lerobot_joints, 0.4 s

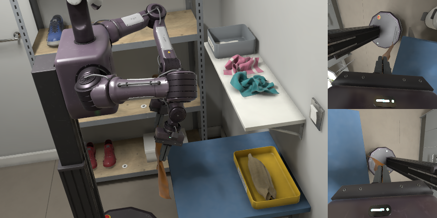R joints 100 23 -130 116 -65 15 85, 278 -147 160, -37 -17 -91, -93 0 38, 3. L joints 93 32 -122 117 -55 12 84, 278 75 158, -37 -17 -91, 93 0 -37, 2. Torso joints 856. Base. Camera 240 -1318 1207, 4 82 -57, 99 -12 -9
{"right_j1.pos": 100.2, "right_j2.pos": 22.6, "right_j3.pos": -129.7, "right_j4.pos": 116.3, "right_j5.pos": -64.7, "right_j6.pos": 15.1, "right_j7.pos": 85.4, "right_grip.pos": 2, "left_j1.pos": 93.1, "left_j2.pos": 31.9, "left_j3.pos": -121.9, "left_j4.pos": 117.4, "left_j5.pos": -54.7, "left_j6.pos": 11.8, "left_j7.pos": 83.9, "left_grip.pos": 2, "t1.pos": 856.4, "forward.pos": 0.0, "left.pos": 0.0, "turn_left.pos": 0.0}

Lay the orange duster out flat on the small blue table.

{"right_j1.pos": 89.0, "right_j2.pos": 20.8, "right_j3.pos": -129.5, "right_j4.pos": 105.1, "right_j5.pos": -64.4, "right_j6.pos": 7.2, "right_j7.pos": 79.4, "right_grip.pos": 5, "left_j1.pos": 85.8, "left_j2.pos": 27.6, "left_j3.pos": -125.6, "left_j4.pos": 106.8, "left_j5.pos": -49.8, "left_j6.pos": 8.0, "left_j7.pos": 77.4, "left_grip.pos": 0, "t1.pos": 856.2, "forward.pos": 0.0, "left.pos": -0.1, "turn_left.pos": 0.0}
